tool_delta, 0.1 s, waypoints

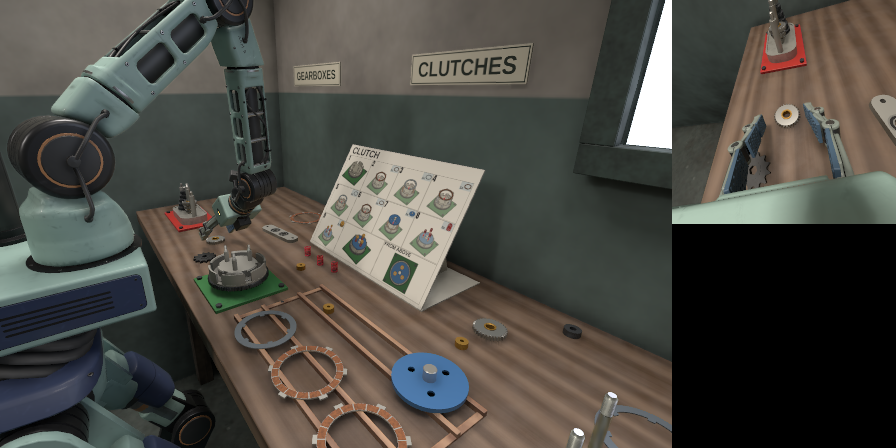R -329 371 939, -55 61 57, 72 1 69, 69. Base. Camera 417, 0 35 94, 100 0 0

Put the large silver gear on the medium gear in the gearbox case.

R499503526505500495500 B500501500
